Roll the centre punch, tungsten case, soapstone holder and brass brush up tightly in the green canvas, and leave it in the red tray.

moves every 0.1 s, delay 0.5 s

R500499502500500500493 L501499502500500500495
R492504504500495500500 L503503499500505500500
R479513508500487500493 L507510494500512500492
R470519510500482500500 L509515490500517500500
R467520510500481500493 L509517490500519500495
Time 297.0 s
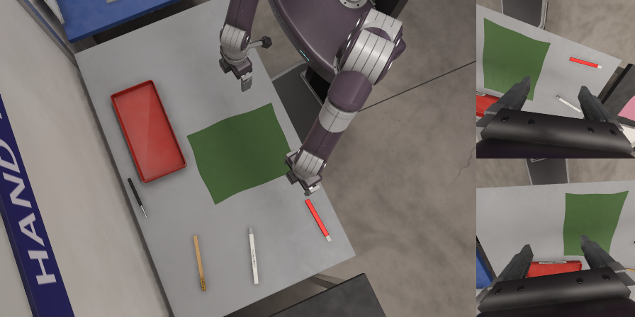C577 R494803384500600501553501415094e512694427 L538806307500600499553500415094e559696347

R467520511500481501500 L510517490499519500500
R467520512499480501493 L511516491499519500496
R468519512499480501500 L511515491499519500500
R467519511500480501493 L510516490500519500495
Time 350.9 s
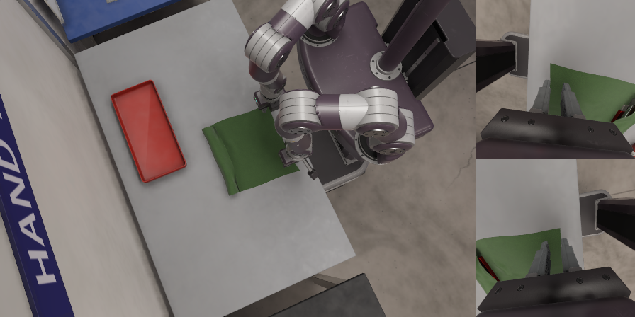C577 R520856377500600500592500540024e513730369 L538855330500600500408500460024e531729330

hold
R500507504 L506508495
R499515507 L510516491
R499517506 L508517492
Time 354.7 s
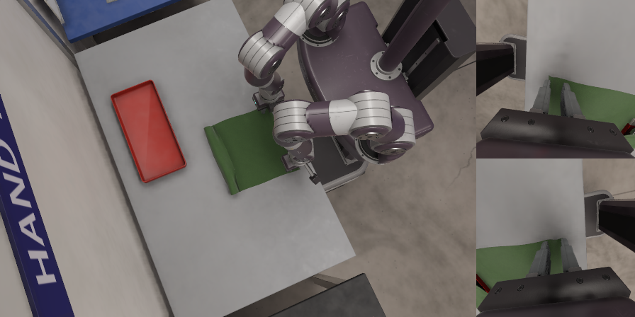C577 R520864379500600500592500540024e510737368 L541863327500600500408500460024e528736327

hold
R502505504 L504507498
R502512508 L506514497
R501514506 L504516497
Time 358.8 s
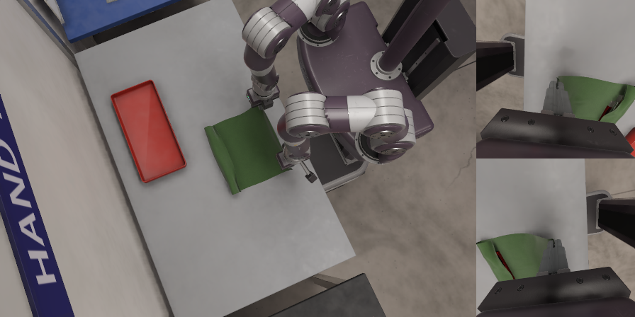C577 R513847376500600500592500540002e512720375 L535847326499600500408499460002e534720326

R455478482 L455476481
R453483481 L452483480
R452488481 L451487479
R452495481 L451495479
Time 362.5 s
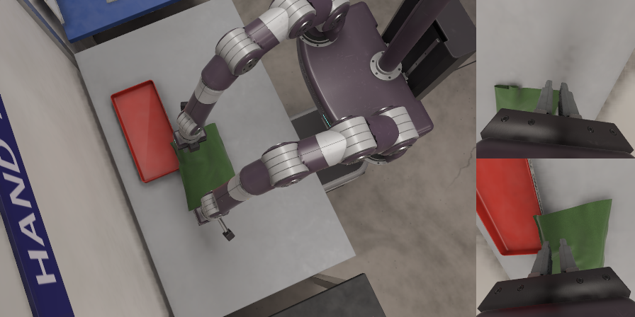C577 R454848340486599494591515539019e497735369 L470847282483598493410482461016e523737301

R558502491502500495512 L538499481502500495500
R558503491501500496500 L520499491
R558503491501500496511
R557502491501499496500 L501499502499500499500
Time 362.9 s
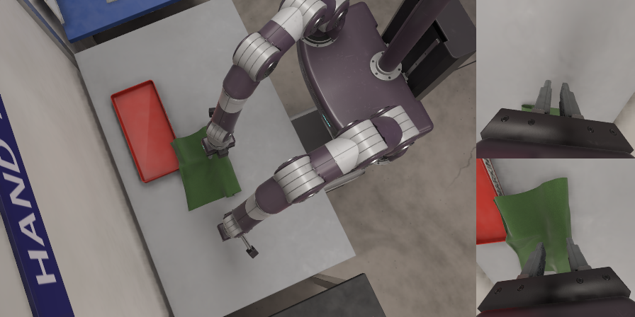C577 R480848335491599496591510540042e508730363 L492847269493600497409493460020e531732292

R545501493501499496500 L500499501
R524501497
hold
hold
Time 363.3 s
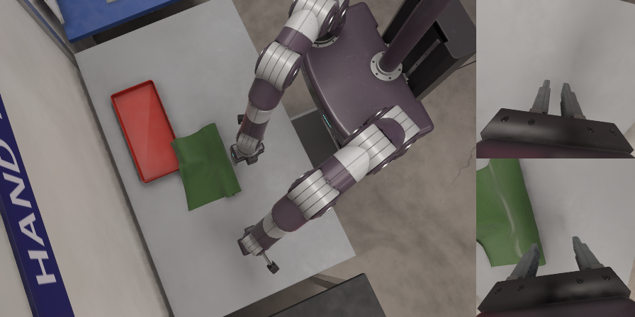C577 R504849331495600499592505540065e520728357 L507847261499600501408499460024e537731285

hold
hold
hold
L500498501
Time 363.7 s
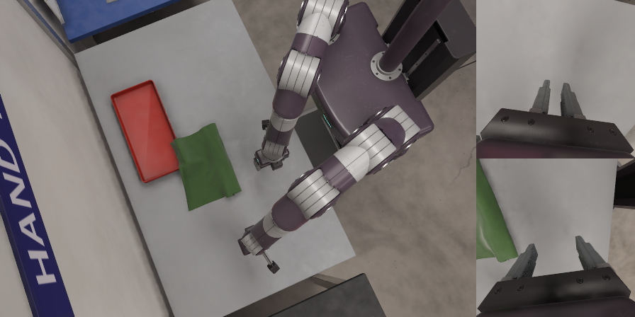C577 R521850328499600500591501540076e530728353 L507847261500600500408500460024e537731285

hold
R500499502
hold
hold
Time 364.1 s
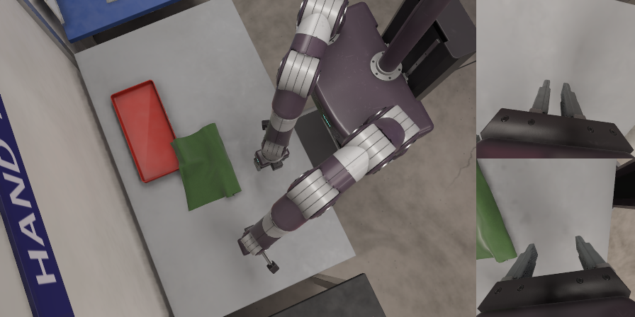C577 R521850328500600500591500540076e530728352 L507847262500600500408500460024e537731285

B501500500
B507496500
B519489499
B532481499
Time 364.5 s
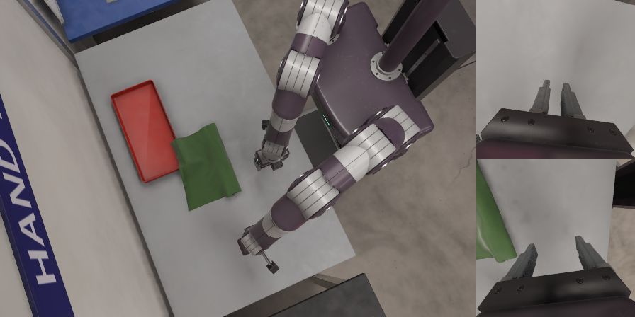C577 R521850328500600500591500540076e530728353 L507847261500600500408500460024e536731285

B543474498
B549470498
B551470498
B548472498
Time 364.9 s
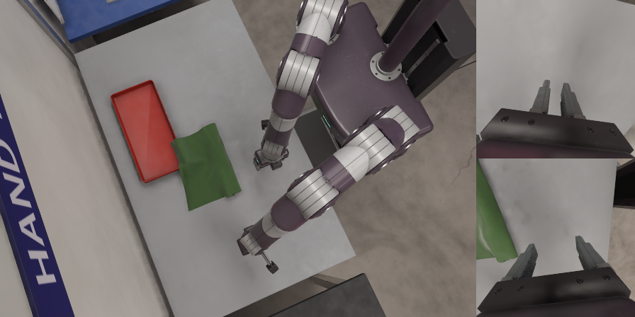C577 R520850328499600500591500540076e529728353 L506846262499600500408500460024e535731285

L504498500 B541476498
B530482499
B516490499
hold
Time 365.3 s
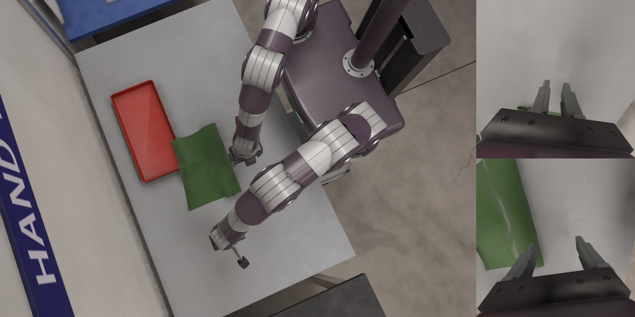C577 R501850331500600500592500540076e510728355 L487846265500600500408500460024e516731288

hold
hold
hold
hold
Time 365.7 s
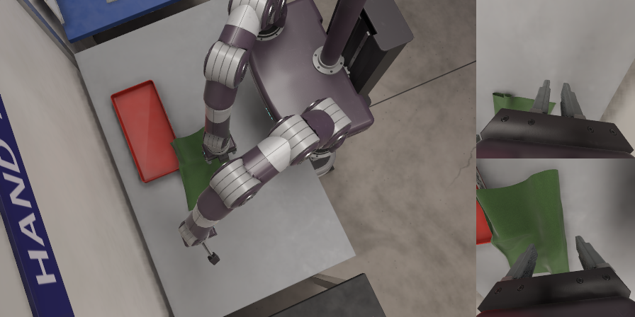C577 R480850334500600500592500539076e491728358 L466847267500600500408500461024e496730290

hold
hold
hold
hold
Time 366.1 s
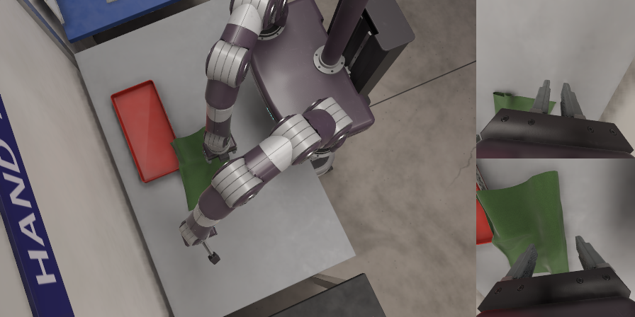C577 R480850334500600500592500540076e489728358 L466846267500600500408500461024e495730291

hold
R498514501
R497528500
R499529500
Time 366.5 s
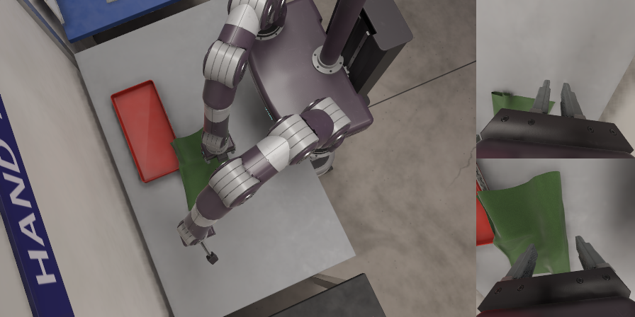C577 R479850334500600500592500539076e489728358 L465847268500600500408500461024e495731291

R500521500
R501513501
R501509502
R500505502
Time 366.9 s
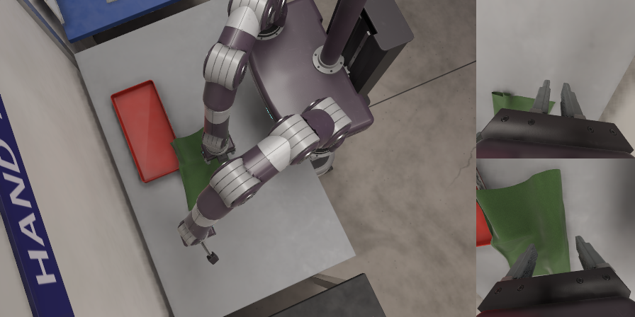C577 R479852334500600500592500539076e489730358 L465846268500600500408500461024e495731291

R500503501
hold
hold
R500499501500500500468
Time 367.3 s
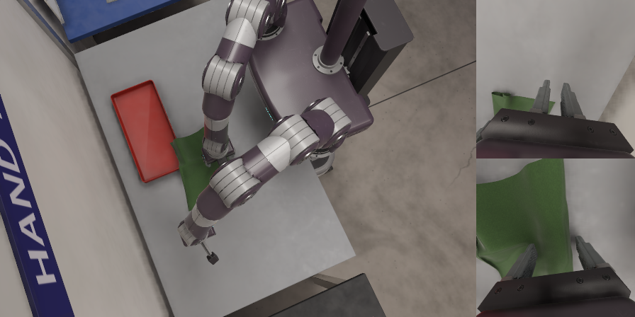C577 R479863334500600500592500539076e487739355 L465846267500600500408500461024e495731291

hold
hold
hold
R501500501499500500490
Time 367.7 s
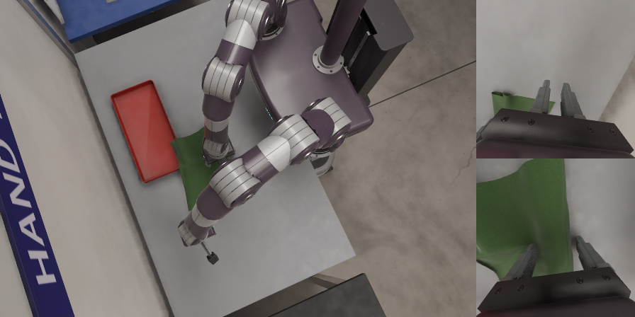C577 R479864334500600500592500539076e487740354 L465846268500600500408500461024e495731291

hold
hold
R502500503502499499486
hold
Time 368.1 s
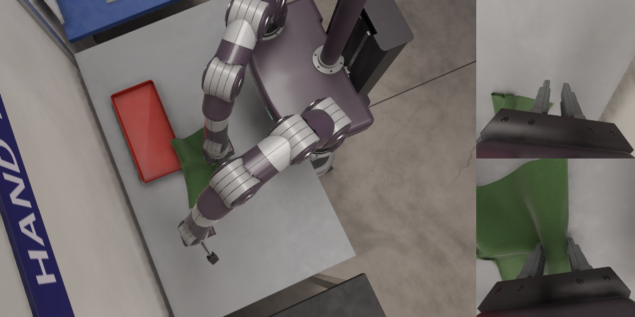C577 R479864334500600500592500539044e487740354 L465846268500600500408500461024e495731291

R503499503501500499500
hold
hold
R501499502
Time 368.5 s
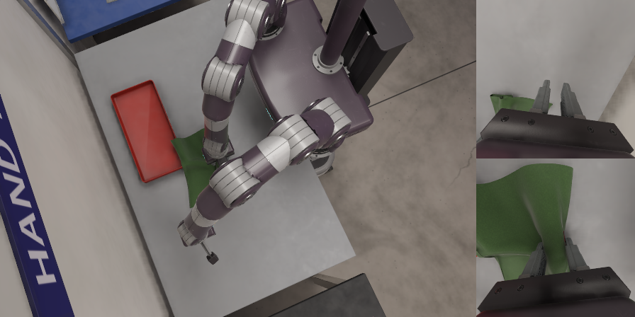C577 R479864333499600499592501539039e487740354 L465847268500600500408500461024e495731291

hold
hold
hold
hold
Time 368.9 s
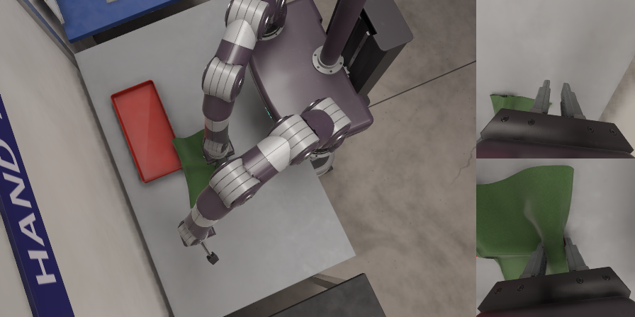C577 R478864333499600499592501539039e487740354 L465846268500600500408500461024e495731291

hold
R502499502500500500500
hold
hold
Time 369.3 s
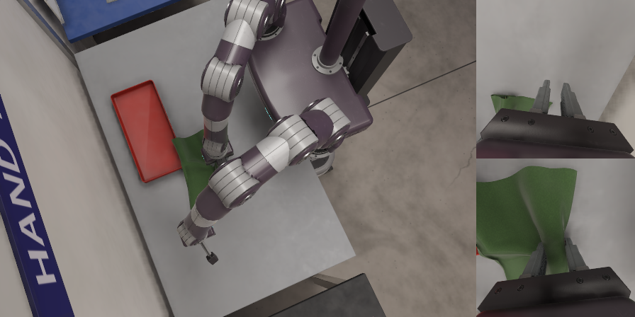C577 R478864333499600499592502539037e487740354 L465847267500600500408500461024e495730291

R508500508
hold
hold
hold
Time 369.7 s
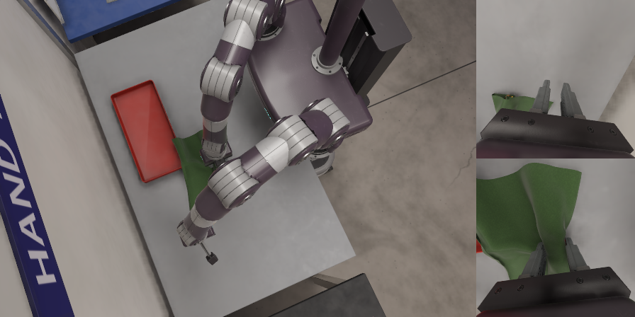C577 R476863331497600496592504540039e487740355 L465847267500600500408500461024e495730291

hold
hold
hold
hold
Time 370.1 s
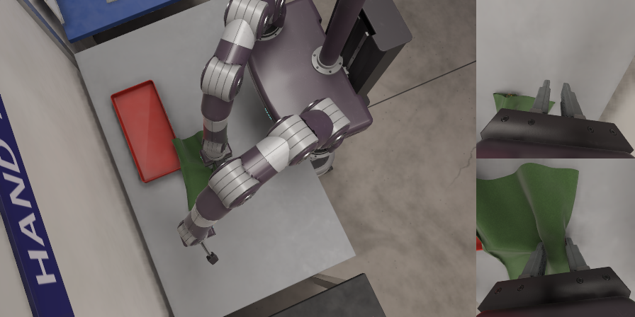C577 R476863331497600496592505540039e487740355 L465847267500600500408500461024e495730291

hold
hold
hold
hold
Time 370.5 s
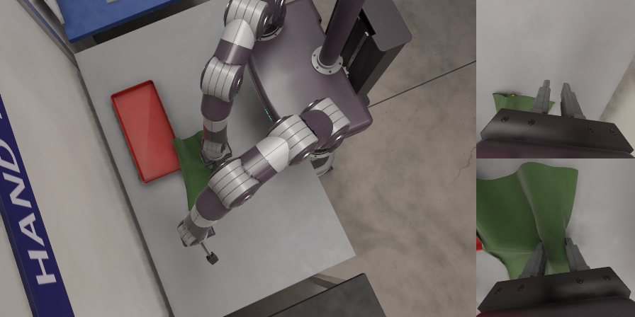C577 R476863331497600496592505540039e487740355 L465847267500600500408500461024e495730291

hold
hold
hold
hold
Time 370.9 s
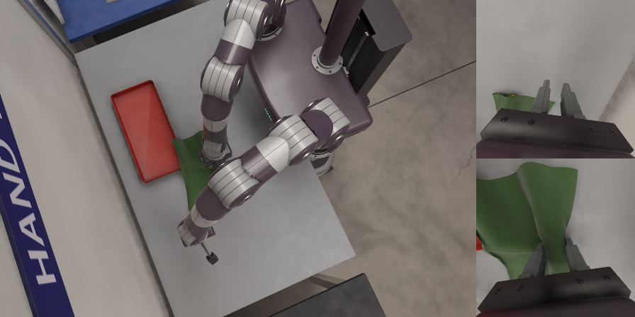C577 R476863331497600496592505540039e487740355 L465847267500600500408500461024e495730291

hold
hold
hold
hold
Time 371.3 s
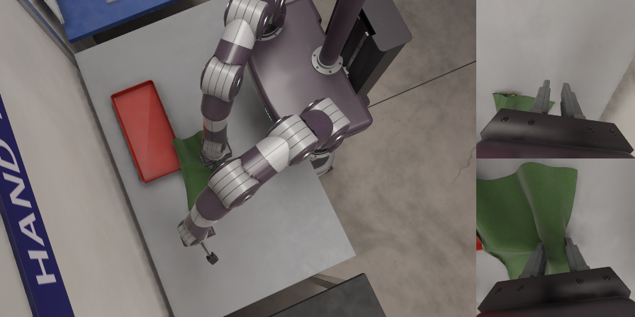C577 R476863331497600496592505540039e487740355 L465847267500600500408500461024e495730291

hold
hold
hold
hold
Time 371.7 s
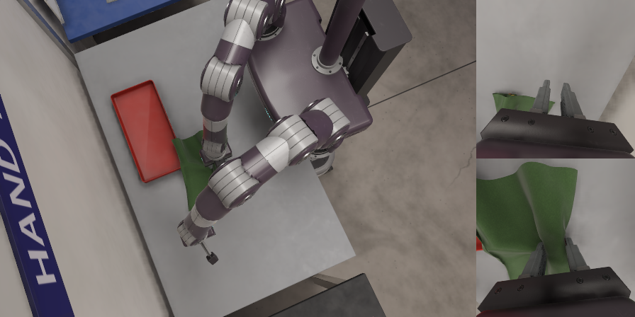C577 R476863331497600496592505540039e487740355 L465847267500600500408500461024e495730291

hold
hold
hold
hold
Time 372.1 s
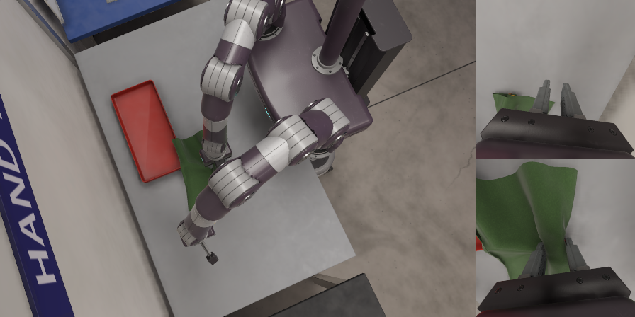C577 R476863331497600496592505540039e487740355 L465847267500600500408500461024e495730291

hold
hold
hold
hold
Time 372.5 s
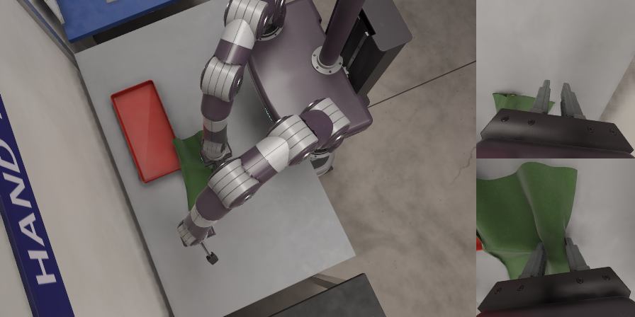C577 R476863331497600496592505540039e487740355 L465847267500600500408500461024e495730291

hold
hold
hold
hold
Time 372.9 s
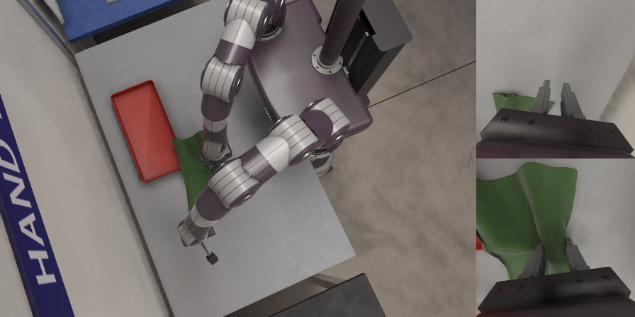C577 R476863331497600496592505540039e487740355 L465847267500600500408500461024e495730291

hold
hold
hold
hold
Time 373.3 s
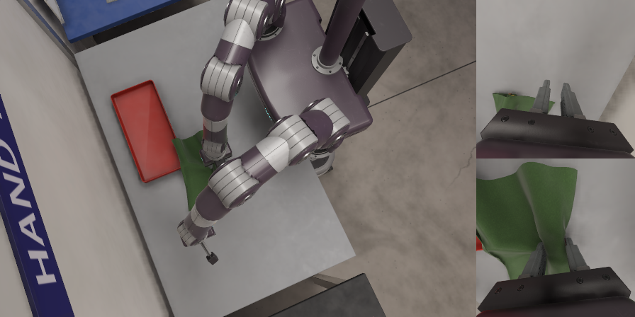C577 R476863331497600496592505540039e487740355 L465847267500600500408500461024e495730291

hold
hold
hold
hold
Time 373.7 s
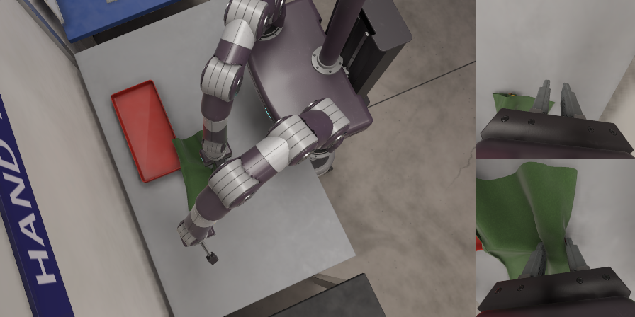C577 R476863331497600496592505540039e487740355 L465847267500600500408500461024e495730291

hold
hold
hold
R502499502500500500500
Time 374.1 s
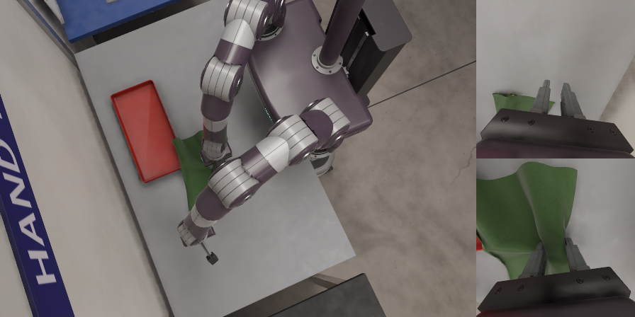C577 R476863331497600496592505540039e487740355 L465847267500600500408500461024e495730291

hold
hold
hold
hold
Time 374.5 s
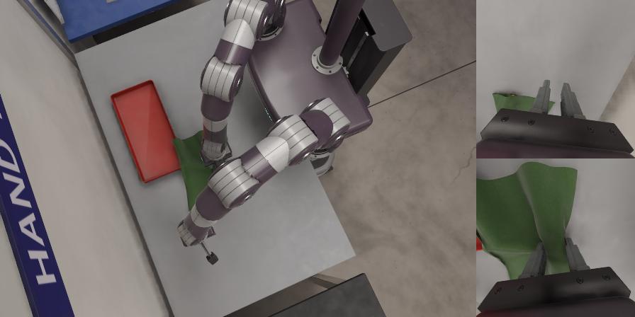C577 R476863331497600496592505540039e487740355 L465847267500600500408500461024e495730291

R508500508502501499513
hold
hold
hold
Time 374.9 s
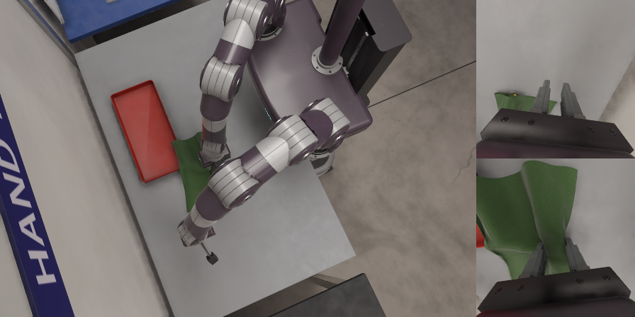C577 R475863329495600494591507541039e487740355 L465847267500600500408500461024e495730291

R499500500500500499500
hold
hold
R501499502
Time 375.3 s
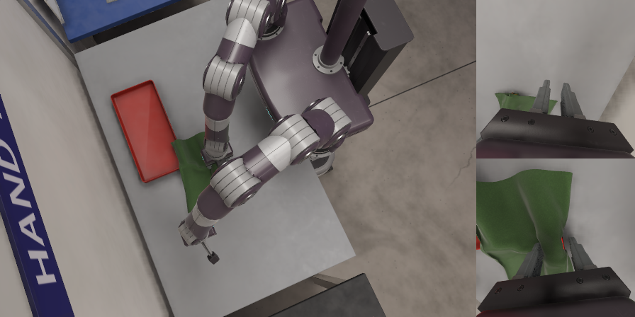C577 R477863331495600495591506540052e487740355 L466846268500600500408500461024e495730291

hold
hold
hold
R508501510504501496500
